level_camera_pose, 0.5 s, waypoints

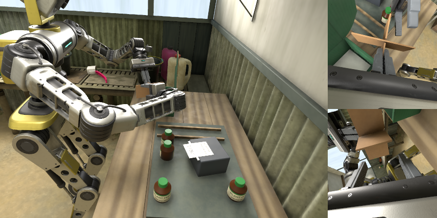R -59 412 783, -59 31 74, 14 95 -29, 73. L -55 402 884, 31 69 -66, -90 -2 -44, 2. Base. Camera 581, 3 52 85, 100 -5 0
R485603446441531574514595471073 L486601471531569434410498456002 B500500500

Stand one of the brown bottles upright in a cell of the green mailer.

R492609423487580558534559427062 L489602477547572450430497429000
